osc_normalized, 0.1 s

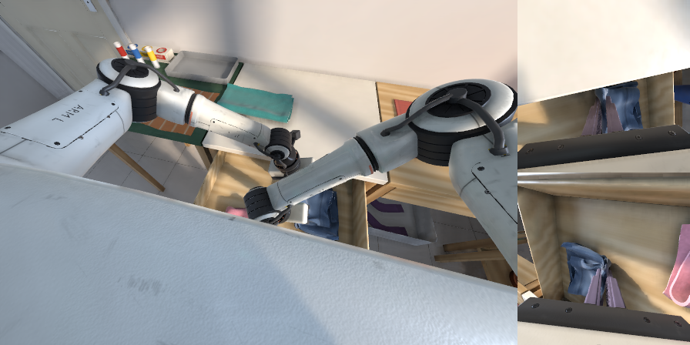R 317 -68 718, 27 -42 -87, 0 90 -44, 10. L 414 -75 718, 5 -43 -90, 0 -90 43, 11. Base. Head 14 60. Camera 134 16 1276, 48 12 -87, 25 -97 0

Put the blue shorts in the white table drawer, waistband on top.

[-0.001, -0.012, 0.001, 0.000, 0.000, 0.000, 0.91, 0.001, -0.013, -0.002, 0.000, 0.000, 0.000, 0.92, 0.000, 0.000, 0.000, 0.000, 0.000]
